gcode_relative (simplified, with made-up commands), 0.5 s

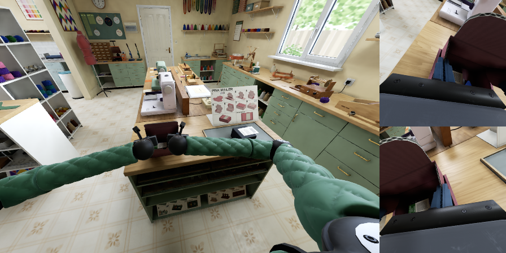R 728 -96 125, 87 -13 -47, -19 -98 -9, 2. L 740 83 126, 88 2 -47, 7 -99 8, 2. Base. Head -14 36. Camera 147 -21 621, 78 -20 -60, -24 -97 0

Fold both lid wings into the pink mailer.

T1 G91 G1 X-11.3 Y-1.9 Z-31.1 A-3.4 B-17.3 C2.0 S0.0
T2 G91 G1 X-12.0 Y2.0 Z-31.1 A0.6 B-17.1 C-1.8 S0.1
